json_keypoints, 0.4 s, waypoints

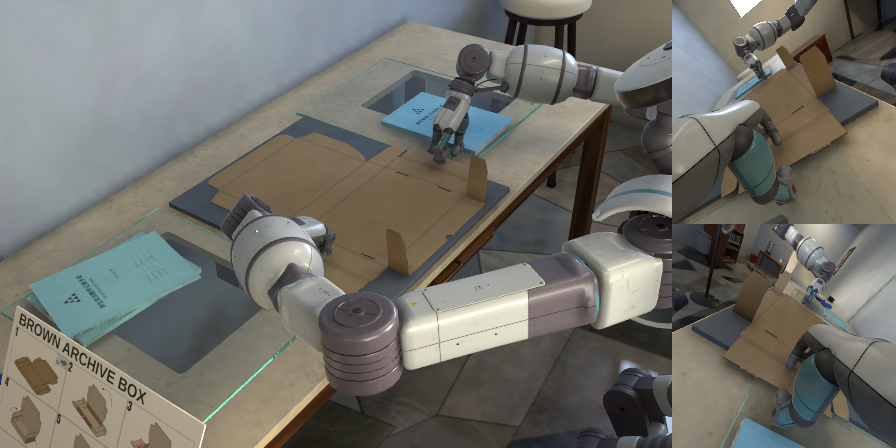R 751 -270 23, -1 15 -99, 0 99 15, 24, tips 25 27 133, 25 89 135, 9 55 93. L 754 270 25, 0 -14 -99, 0 99 -14, 24, tips 24 -27 133, 25 -89 136, 8 -54 93. Base. Camera -128 1264 1102, 51 -63 -59, -79 -61 -4
{"right": {"points": [752.1, -288.4, 142.0, 751.5, -291.9, 20.1, 751.4, -248.5, 26.7], "thumb": [24.6, 27.4, 133.4], "index": [24.9, 88.6, 135.0], "middle": [8.7, 54.8, 93.5]}, "left": {"points": [753.9, 287.2, 143.9, 754.4, 291.6, 22.0, 754.3, 248.4, 28.3], "thumb": [23.9, -27.3, 133.4], "index": [24.8, -88.5, 135.6], "middle": [8.4, -54.2, 93.3]}, "base": [0.0, 0.0, 0.000]}

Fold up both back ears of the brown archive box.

{"right": {"points": [752.2, -288.7, 128.1, 752.7, -292.9, 6.2, 752.5, -249.8, 12.5], "thumb": [24.7, 27.2, 133.4], "index": [24.6, 88.9, 135.0], "middle": [8.7, 54.7, 94.3]}, "left": {"points": [754.0, 287.7, 130.0, 755.5, 292.5, 8.1, 755.4, 249.6, 14.1], "thumb": [23.9, -27.1, 133.4], "index": [24.7, -88.4, 135.5], "middle": [9.2, -54.1, 92.9]}, "base": [0.0, 0.1, 0.000]}
